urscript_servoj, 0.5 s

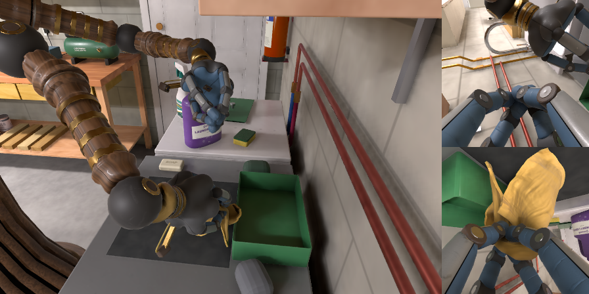R joints -39 83 113 72 140 87 21, 868 38 136, 26 75 -61, -45 65 61, 7, tips 0 -26 185, 6 -13 178, -9 1 172, -14 -9 182. L joints 51 70 -85 89 126 -36 -21, 852 75 343, 37 -89 -27, -65 -4 -76, 0, tips 0 5 177, 1 -10 175, -13 1 170, -11 19 181. Torso joints 434. Base. Camera 1006 -459 610, -21 82 -52, 97 25 0
servoj([-0.6724, 1.4416, 1.9793, 1.2522, 2.4508, 1.5138, 0.3715]) # right
rq_move(245) # right
set_thumb([0.000, -0.026, 0.185]) # right
set_index([0.006, -0.013, 0.178]) # right
set_middle([-0.009, 0.001, 0.172]) # right
set_ring([-0.014, -0.009, 0.182]) # right
servoj([0.8818, 1.2146, -1.4772, 1.5532, 2.1908, -0.6341, -0.3749]) # left
rq_move(255) # left
set_thumb([0.000, 0.005, 0.177]) # left
set_index([0.001, -0.010, 0.175]) # left
set_middle([-0.013, 0.001, 0.170]) # left
set_ring([-0.011, 0.019, 0.181]) # left
set_torso([0.434])
set_base([0.000, 0.000, 0.0000])

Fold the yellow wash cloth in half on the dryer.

servoj([-0.7157, 1.4591, 1.9890, 1.2857, 2.4959, 1.5078, 0.3316]) # right
rq_move(254) # right
set_thumb([0.000, 0.017, 0.159]) # right
set_index([-0.029, 0.000, 0.149]) # right
set_middle([0.000, -0.024, 0.152]) # right
set_ring([0.031, 0.000, 0.147]) # right
servoj([0.8867, 1.2132, -1.4790, 1.5597, 2.1893, -0.6321, -0.3748]) # left
rq_move(187) # left
set_thumb([0.000, 0.036, 0.180]) # left
set_index([0.032, -0.006, 0.179]) # left
set_middle([-0.004, -0.037, 0.178]) # left
set_ring([-0.033, 0.008, 0.181]) # left
set_torso([0.436])
set_base([0.000, 0.000, -0.0009])
